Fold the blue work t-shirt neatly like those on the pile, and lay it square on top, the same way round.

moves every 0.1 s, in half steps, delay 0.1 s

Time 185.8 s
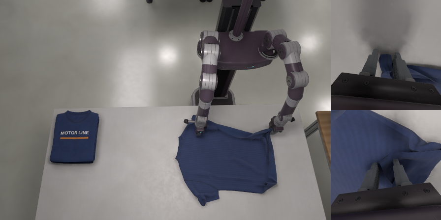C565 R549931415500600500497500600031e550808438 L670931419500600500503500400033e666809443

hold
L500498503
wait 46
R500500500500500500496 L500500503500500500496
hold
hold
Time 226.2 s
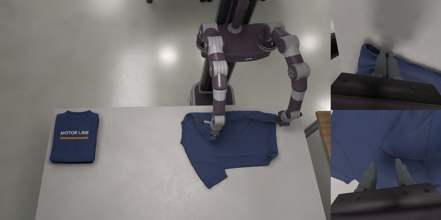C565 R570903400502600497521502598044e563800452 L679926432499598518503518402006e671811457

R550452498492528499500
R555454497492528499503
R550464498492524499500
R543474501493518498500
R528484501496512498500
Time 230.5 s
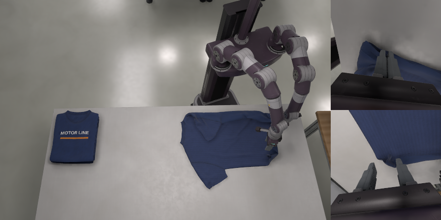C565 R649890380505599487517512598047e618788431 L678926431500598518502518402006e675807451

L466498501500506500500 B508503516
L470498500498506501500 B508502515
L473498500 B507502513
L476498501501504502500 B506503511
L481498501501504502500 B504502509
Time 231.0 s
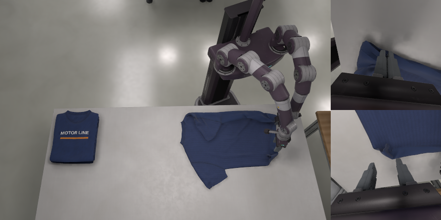C565 R659890378506599488512512599047e624788428 L678926431500599517502517402006e675806450

L487498502 B503501507
L490498503500502500500 B502501505
B502501503
hold
hold
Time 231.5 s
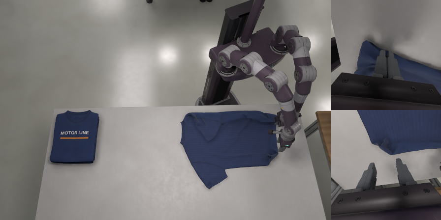C565 R664890378506599488509512599047e628788427 L678926431499598518502518402006e676807450

hold
hold
R494502502500500497500
R490506500501498494500
R480514497501498492500
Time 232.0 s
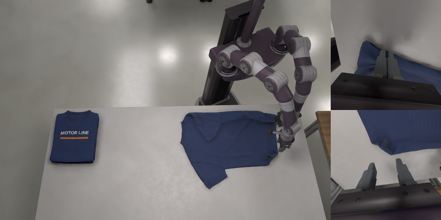C565 R663891378507599488509511599047e628788427 L678926431499598518502518402006e676807450

R472522496502496486497
R465534496505494479500
R462542496505494476500
R466546495507494475500
R472548496505492474496
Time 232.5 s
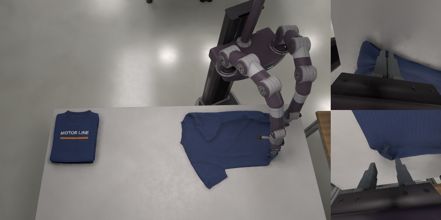C565 R655901376526596494506505600044e618793420 L678926431499598518502518402006e676807450

R483550500505492474500
R491550502505494474500
R498550504504494472500
R505550504503494470496
R510542503501494474500
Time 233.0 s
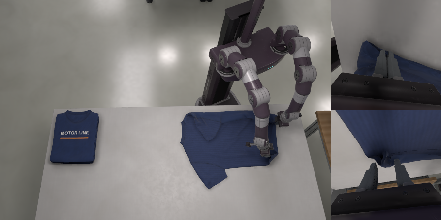C565 R653913376546589500500500600036e611805415 L678926431499598518502518402006e676807450

R510534503499496478500
R508522504499498486500
R506514505498498491500
R505504504
hold
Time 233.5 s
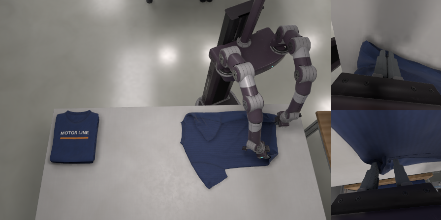C565 R654921376558581502497500600036e607817414 L678926431499598518502518402006e676807450

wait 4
R502498503
R505498504
hold
hold
hold
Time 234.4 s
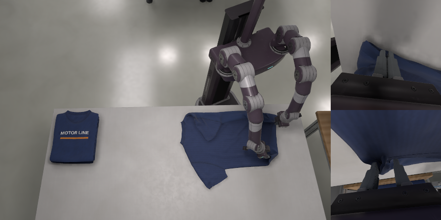C565 R655921376558581501497500600036e608818414 L678926431499598518502518402006e676807450

hold
R501500502
R502502503
R504504502
R506506501500500500497
R507508502
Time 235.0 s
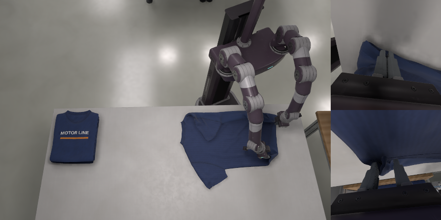C565 R656922376558581502497500600033e608819414 L678926431499598518502518402006e676807450

R505508504
R506508501499500498500
R506508501
R507508502
R508506501
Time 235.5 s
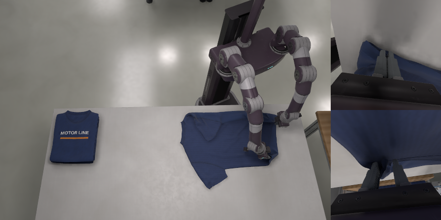C565 R657924376559581502497500600033e609822414 L678926431499598518502518402006e676807450

R508506501
R507508502
R507508502
R507506502
R504504502
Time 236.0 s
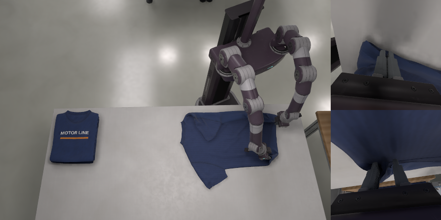C565 R659927376559581502497500600033e610825414 L678926431499598518502518402006e676807450

R503502500
hold
hold
hold
R500498503500500500491
hold
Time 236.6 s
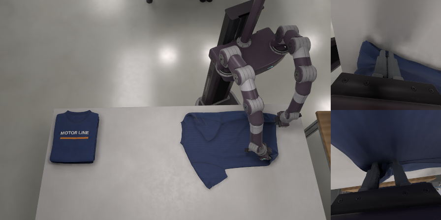C565 R660928375559581502497500600031e610827414 L678926431499598518502518402006e676807450

hold
hold
R502498503500500500492
hold
hold
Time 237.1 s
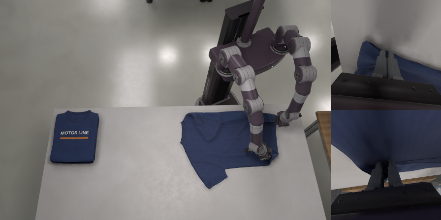C565 R660928375559581502497500600016e610827414 L678926431499598518502518402006e676807450

hold
R500498503500500500493
R501496502
hold
hold
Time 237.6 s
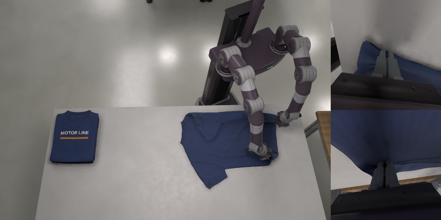C565 R660928375559581502497500600008e610827414 L678926431499598518502518402006e676807450

R501498504500500500495
hold
hold
hold
R501498502
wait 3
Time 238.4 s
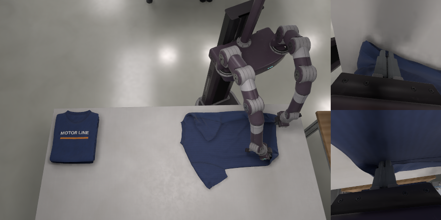C565 R661928375559581502497500600003e611827414 L678926431499598518502518402006e676807450

R500496503502504499500 L500498503
R502494503504506499500 L499496506
R504490502507512500500 L500492510
R506486501512518499500 L501490512497500500500
R508484501516524498500 L501488514
R510482500519528499500 L501484519497500500500
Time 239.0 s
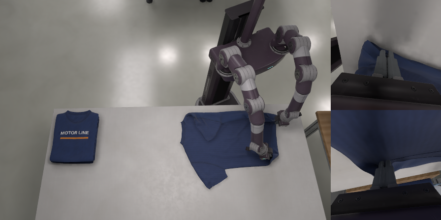C565 R662926375560580501508493599003e611825414 L678925432499599517502517401006e676804451

R510480500522530499500 L500484520497500500500
R510480500522532499500 L500484520496498501500
R510482500522532499500 L500484520
R510482500522532499500 L501486522497500500500
R510482500522532499500 L500486520496500498500
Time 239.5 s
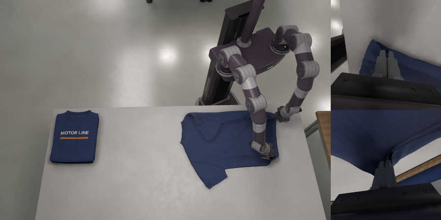C565 R664921375561580500535473590003e613821414 L678921437499599514503514401006e677798453

R509482498520532497500 L499486518
R507482500520530497500 L499486518497500500490
R509484498522530499500 L499486518496500501500
R509486498522532499500 L500488520
R509486498522532499500 L500488520497500500500
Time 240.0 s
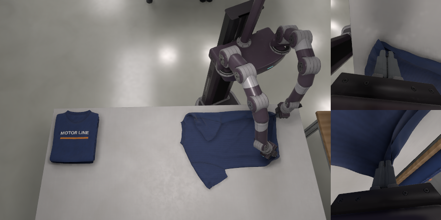C565 R666918374561579499555458572003e614818414 L678918441500599510503510401006e676794455

R509486498520532497500 L499488518497500500500
R509486498522532496500 L499488518497500500500
R509486498522532496500 L499488518497500500500
R509486498522530496500 L500488520497500500500
R509488498522530496500 L499490518
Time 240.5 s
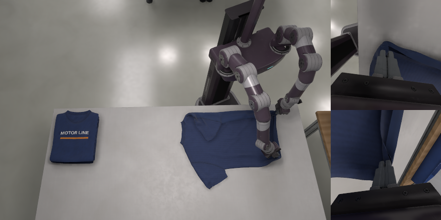C565 R669915373562578497572445543003e615815414 L678915446500600508503508400006e676790457

R509488496522530496500 L500490520498500501500
R509488496520532497500 L499490518497500500500
R509488496520532497500 L499490518497500500500
R508488497522532496500 L497488520497500500500
R508490497522530496500 L497490520497500500500
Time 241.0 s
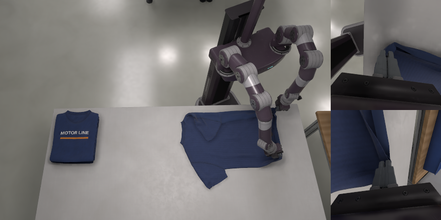C565 R672912371563577494577437506003e616813414 L678913451500600505503505400006e676786460

R508490497522530496500 L499490518497500500500
R509490496522532496500 L499490518498500501500
R509490496522532496500 L499490518498500501500
R508492497522532496500 L499492518497500500500
R508492497522530496500 L499494518497500500500
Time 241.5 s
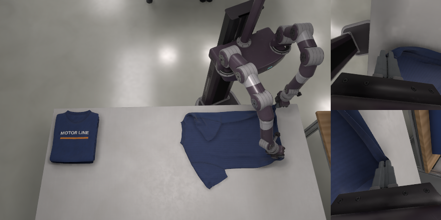C565 R674910370564577493573437474003e617813414 L677910454500600503503503400006e677784461

R508492497520530497500e501502502 L497492517497500500500e500494503
R505492496520532497500e501502504 L497492517497500500500e500492500
R505492496522532496500 L497494517497500500500
R505494496522532496500 L499496516
R506492495521530495500 L497494517
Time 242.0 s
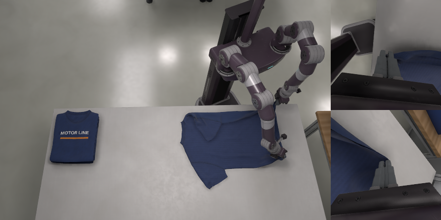C565 R676908369564576490557445439003e618812415 L677909459500600500503500400006e676782463

R506492495520530493500 L497494517
R505494496521532492500 L497494517
R503494498522532493500 L497496517
R503494498521530495500 L499496516
R505494496521530495500 L498494514
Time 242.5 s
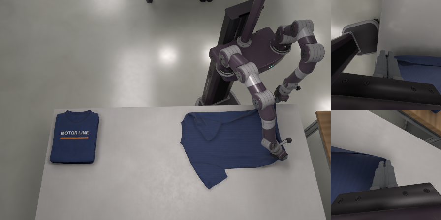C565 R677907367565575488536455418003e618812415 L676908462500600500503500400006e676781464

R505494494522532493500 L498494514
R504494495522532493500 L498496514
R504494495520532493500 L498496514
R505494496520530493500 L496496515
R505496496521530495500 L497496517
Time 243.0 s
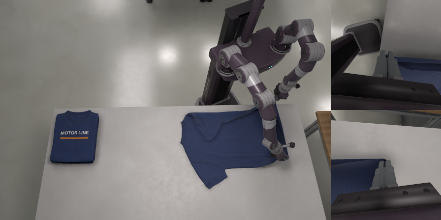C565 R678906365565574484505474403003e619811415 L676907466500600500503500400006e676780466

R502496496521532495500 L498496514
R502496496521530495500 L498496511
R502496496518526494500 L498498511
R502498499514520495500 L498498511
R500498500508514497500
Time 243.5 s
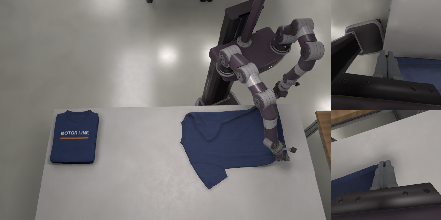C565 R679906364565574482480493402003e620811415 L675906469500600500503500400006e676779466

R500498500506508498500 L499498506
R501498502503504500500 L498500504
R500498503
hold
hold
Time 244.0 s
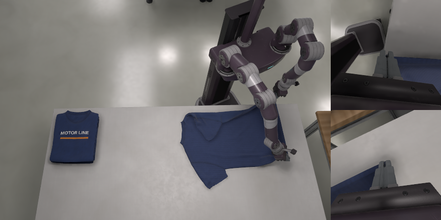C565 R680906364564574481474497403003e620811415 L675906469500600500503500400006e676779466

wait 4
L501500504
hold
L500498503
hold
R500500503 L501500502
R501504502 L502506503
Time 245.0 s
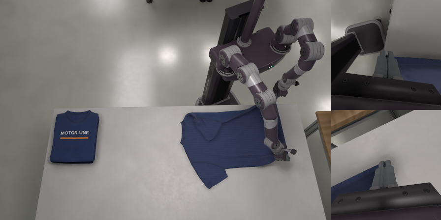C565 R680906364564574481474497403003e620811415 L675906470500600500503500400006e676780466

R502514503 L505514504
R505524504 L507522502
R508532507502502499500 L510532500
R510538507 L512538499497500500500
R510540507 L513538498
